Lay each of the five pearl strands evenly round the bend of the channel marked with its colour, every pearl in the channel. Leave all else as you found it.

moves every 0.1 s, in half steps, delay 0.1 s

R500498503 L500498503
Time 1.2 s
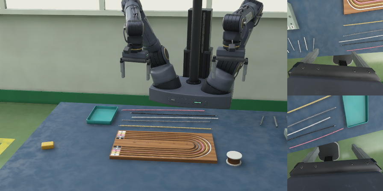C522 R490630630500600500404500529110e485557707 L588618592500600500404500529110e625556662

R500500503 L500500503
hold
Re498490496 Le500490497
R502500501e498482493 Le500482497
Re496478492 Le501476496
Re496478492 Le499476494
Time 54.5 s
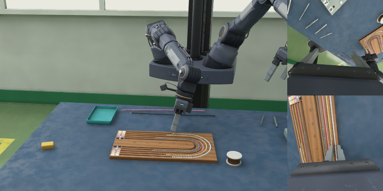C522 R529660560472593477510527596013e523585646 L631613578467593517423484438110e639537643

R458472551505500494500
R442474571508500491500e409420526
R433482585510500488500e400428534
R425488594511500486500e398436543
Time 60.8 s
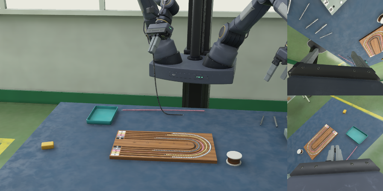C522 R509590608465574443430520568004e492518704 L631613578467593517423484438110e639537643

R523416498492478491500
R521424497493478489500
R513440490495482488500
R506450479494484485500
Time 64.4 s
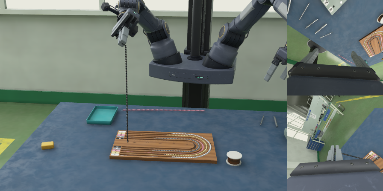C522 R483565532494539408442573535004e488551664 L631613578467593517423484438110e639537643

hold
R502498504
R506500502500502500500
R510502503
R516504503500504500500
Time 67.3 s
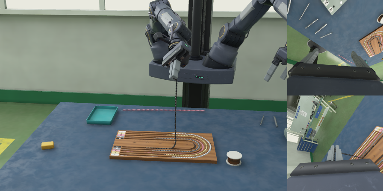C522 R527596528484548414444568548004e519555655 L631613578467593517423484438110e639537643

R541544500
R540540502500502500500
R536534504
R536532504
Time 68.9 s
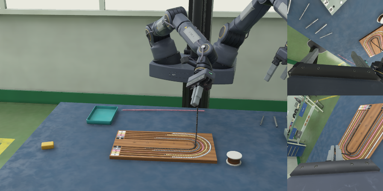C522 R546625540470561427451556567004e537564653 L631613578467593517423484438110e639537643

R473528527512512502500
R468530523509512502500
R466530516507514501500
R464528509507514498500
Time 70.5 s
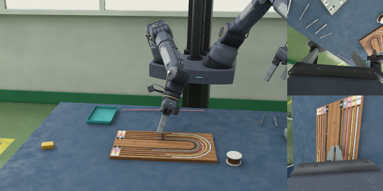C522 R514658546468583455496546589004e521582646 L631613578467593517423484438110e639537643

R471516507505508488500
R474508507503508490500
R479498506502506494500
R483496504
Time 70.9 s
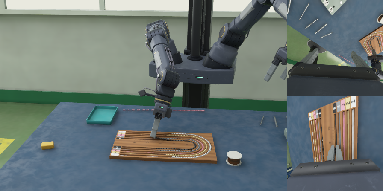C522 R508661547473587459505544590004e516587646 L631613578467593517423484438110e639537643

R492496504500502500500
hold
hold
hold
R497498503500500500510
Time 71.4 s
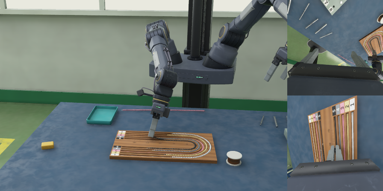C522 R507661547472587460506543590004e515587646 L631613578467593517423484438110e639537643

R497498503500500500509
hold
hold
R498496506
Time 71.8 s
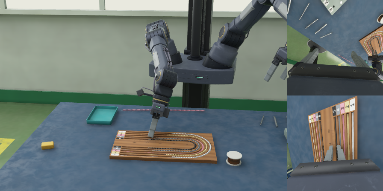C522 R506661547472587460506543590014e515588646 L631613578467593517423484438110e639537643

R497486510
R492478519501500498500
R483472540505498497500
R472474562509498495500e448420522
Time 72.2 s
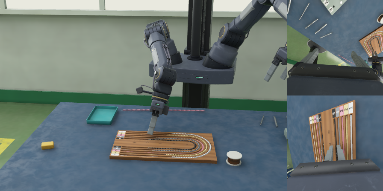C522 R506658549473588461506542590013e513583646 L631613578467593517423484438110e639537643

R463478583512496495500e438414532
R460484596515496491500
R455488608519494490500
R452492618520494488500
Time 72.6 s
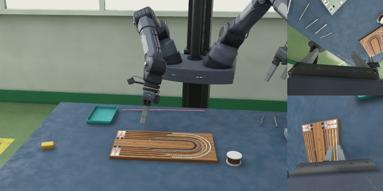C522 R498654567478592468505534594013e502564653 L631613578467593517423484438110e639537643

R447496625522494489500
R448498623523494488500
R449502622523492488500e425470557
R449506622521492487500
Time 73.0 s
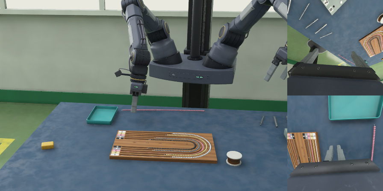C522 R487654592487597481503519598013e487551664 L631613578467593517423484438110e639537643

R453508611520494488500
R459508601517494488500
R466510586516494490500
R473512568513496490500
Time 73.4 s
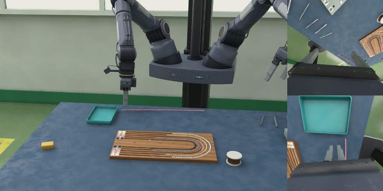C522 R478655615496600494499506600013e474546677 L630613578467593517423484438110e639537643

R482512544509498495500
R487512528505498497500
hold
hold
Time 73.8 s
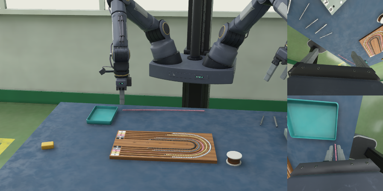C522 R474658623500600499497501600013e470546681 L630613578467593517423484438110e639537643

R500498503
hold
R500504503
R502516501500504500500
R503530500
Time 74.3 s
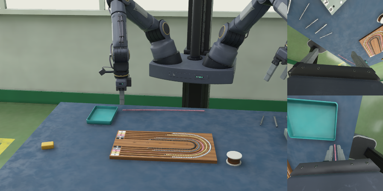C522 R475659623500600499497501600013e469546681 L630613578467593517423484438110e639537643

R503536500500504500500
R503534500
R500522500500502500500
R499512502
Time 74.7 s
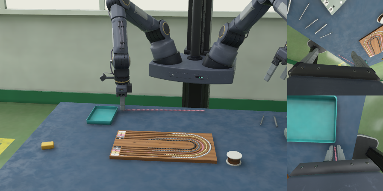C522 R475666623500600500500500600013e470550677 L630613578467593517423484438110e639537643

hold
hold
R500498503500500500487
hold
hold
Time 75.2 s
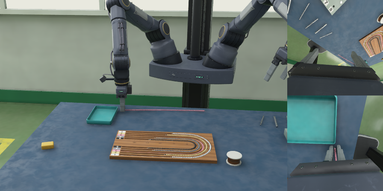C522 R475667623500600500500500600013e469551677 L630613578467593517423484438110e639537643

hold
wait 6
R502500501
hold
R500500500
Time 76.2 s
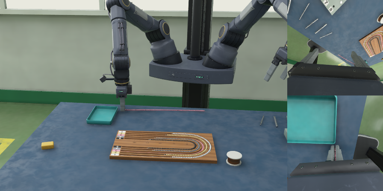C522 R475667623500600500500500600004e469551677 L630613578467593517423484438110e639537643

hold
hold
R502496501499496507500
R502490501499492514500
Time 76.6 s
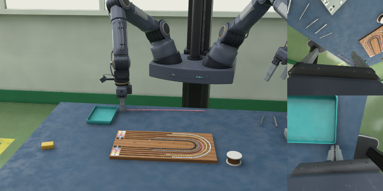C522 R475667622500600500500500600004e470551676 L630613578467593517423484438110e639537643

R504482501498490519500e530480491
R507474501499488523500e538474492
R510462500498484527500
R513452500497482529500
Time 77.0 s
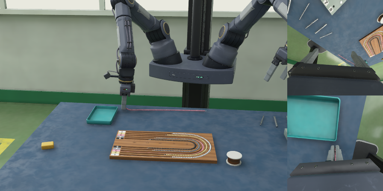C522 R476664622487599499493500600004e476547675 L630613578467593517423484438110e639537643

R517438498496482530500
R521428499495482532500
R524416502493482531500
R527406502493482528500
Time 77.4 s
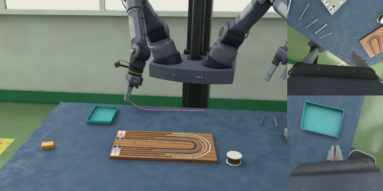C522 R480651622467594493480500598004e489536676 L630613578467593517423484438110e639537643

R530396501491482524500
R533390501489482520500e523452557
R536384501487482515500e512454567
R533384501485484511500e507460570
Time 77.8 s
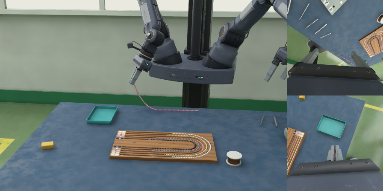C522 R486630621452586481466502594004e497525687 L631613578467593517423484438110e639537643

R536380501484484507500e501464578
R534382502485486503500
R534384502486486499500
R532388503486486499500
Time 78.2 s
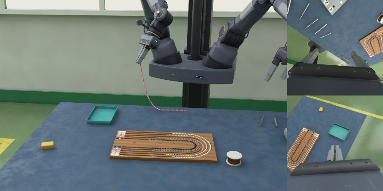C522 R494605621451580466455510589004e498517703 L631613578467593517423484438110e639537643

R529398503485486496500
R527406502487486494500
R523416501488486493500
R521426499489486491500
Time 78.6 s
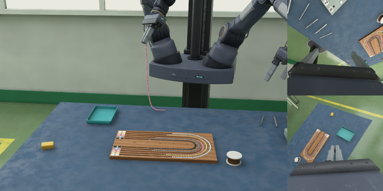C522 R500583621457577453447521582004e496514718 L631613578467593517423484438110e639537643

R516438490489488491500
R512448479491488492500
R507462469492488491500
R502472463492490491500
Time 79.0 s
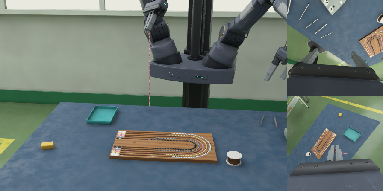C522 R504570619467576444441530575004e494514724 L630613578467593517423484438110e639537643

R497484456492492494500
R495490449492492494500
R492494437492492494500
R490496424489494494500
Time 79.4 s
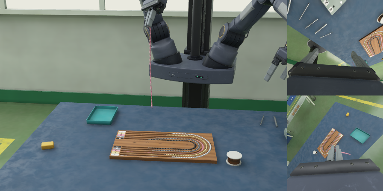C522 R504566609475574438438537569004e494514720 L630613578467593517423484438110e639537643

R488498407488498493500
R486498398485500493500
R485498389482500493500
R483498385481500495500
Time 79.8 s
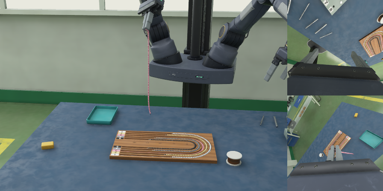C522 R502565590480570432438545565004e495517706 L630613578467593517423484438110e639537643

R483498385479502494500
R485498389479504494500
R486498391477504494500
R485498392475504495500
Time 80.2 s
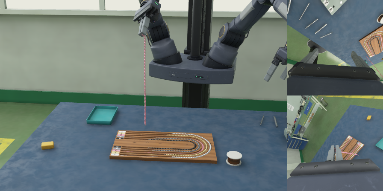C522 R498565565482562424441556559004e497524688 L630613578467593517423484438110e639537643

R486498398475506495500
R486498403475506495500
R489498416474506497500
R490496430476506498500
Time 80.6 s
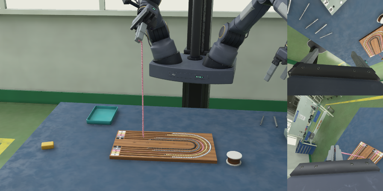C522 R496566543481549415446567551004e501536671 L631613578467593517423484438110e639537643

R493496445478504498500
R494498457483504499500
R493498468486504499500
R495496475486504499500
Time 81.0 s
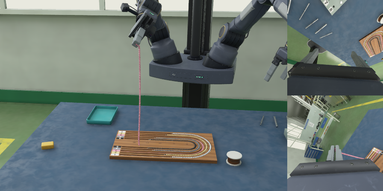C522 R494565530478536409448574542004e505546662 L631613578467593517423484438110e639537643

R495498481487502500500
R499498486492502501500
hold
hold
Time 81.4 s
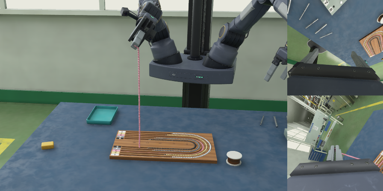C522 R493565524476529407449578537004e507552658 L631613578467593517423484438110e639537643

hold
hold
hold
hold
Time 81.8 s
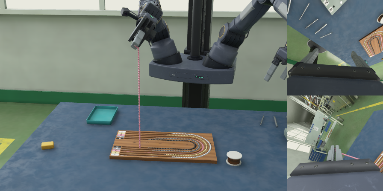C522 R493565524476529407449578537004e508552657 L631613578467593517423484438110e639537643

hold
R495498506
hold
hold
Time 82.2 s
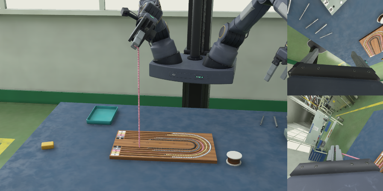C522 R493565524476529407449578537004e507552658 L631613578467593517423484438110e639537643

hold
hold
hold
hold
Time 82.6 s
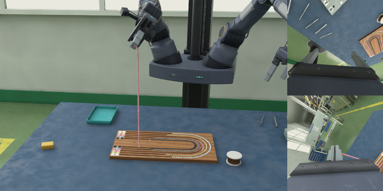C522 R493565524476529407449578537004e507552658 L631613578467593517423484438110e639537643

hold
R502500504497500500500
R506500505
R510500503
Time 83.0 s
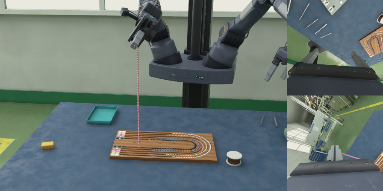C522 R493565524476528407449578537004e507552658 L631613578467593517423484438110e639537643

R513502503500502500500
R517508504
R523510503500502500500
R527510502
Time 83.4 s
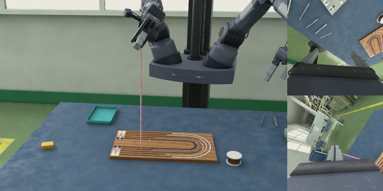C522 R496566524475528407449578537004e510551658 L631613578467593517423484438110e639537643

R532510503e512510492
R534510502e514510493
R536508501
R538508500
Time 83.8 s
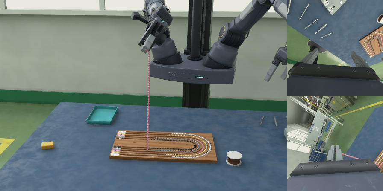C522 R503569524474528407450578537004e513552657 L631613578467593517423484438110e639537643

R538508500498500499500
R537508502
R537508502
R537508502497498500500
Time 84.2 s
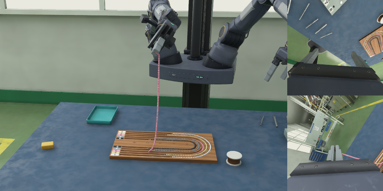C522 R511571523475528407450578537004e519554656 L631613578467593517423484438110e639537643

R538508500
R536512501
R530516501
R529528503500498500500
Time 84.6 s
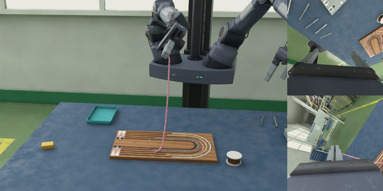C522 R519573522475527407450579536004e524555655 L631613578467593517423484438110e639537643

R530540501
R528546500503498500500
R530548501504498501500
R530548501503496500500
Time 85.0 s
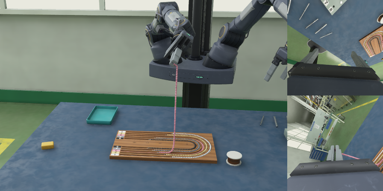C522 R526581521477527407449578536004e528558654 L631613578467593517423484438110e639537643

R534550502503496500500
R537546502501496498500
R540544502501496498500
R542542503501496498500
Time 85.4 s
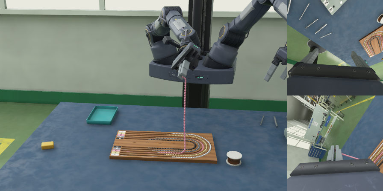C522 R533592521479529407448578536004e532563653 L631613578467593517423484438110e639537643

R542542506503496500500
R538540510504498501500
R537538515506498499500
R535538521507500501500
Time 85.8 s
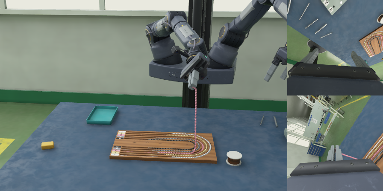C522 R542601521481532407448577537004e537568652 L631613578467593517423484438110e639537643

R532538527510502500500
R529540531513504500500
R526540534514506501500
R521542538516508503500
